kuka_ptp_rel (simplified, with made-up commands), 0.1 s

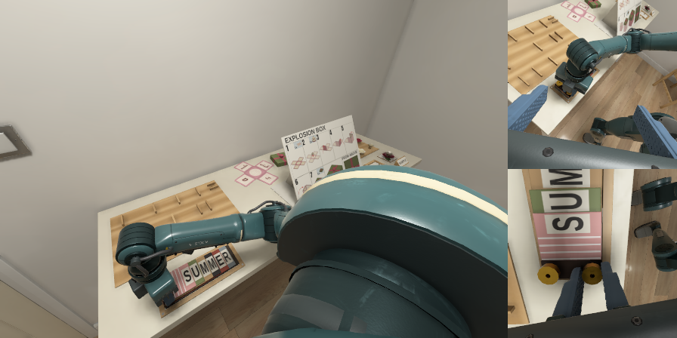R joints 38 28 -56 108 -132 105 158, 387 -109 37, -1 0 -100, -99 12 1, 24. L joints 48 35 -25 130 -85 87 0, 345 49 337, 4 -79 -61, -98 -15 14, 110. Torso joints 448. Base. Camera 83 -69 570, 50 -65 -57, -79 -61 0

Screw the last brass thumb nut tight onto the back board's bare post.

R: PTP_REL {A1 0.04, A2 0.01, A3 -0.05, A4 0.00, A5 0.04, A6 -0.02, A7 0.04}
R: GRIP(13.7)
